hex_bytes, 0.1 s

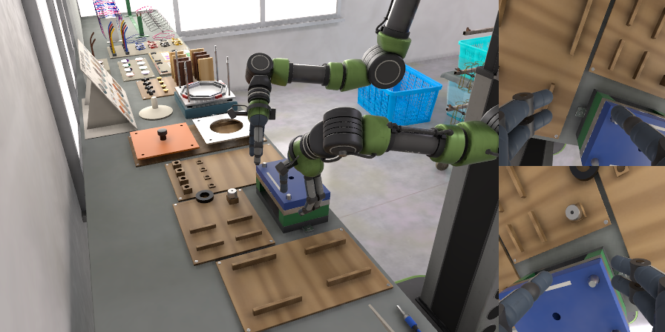R 3 606 1052, -6 97 -24, -3 24 97, 61, tips 0 -40 146, 12 38 147, -12 38 147. L 88 585 815, -16 98 10, -57 -18 80, 61, tips 0 40 146, 12 -38 147, -12 -39 146. Base. Camera 737, -1 52 85, 100 3 0

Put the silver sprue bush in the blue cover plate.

87B7BE8427967F88C58288008008008008008008008008008D97B27E28607E373D826800800800800800800800800800800800800
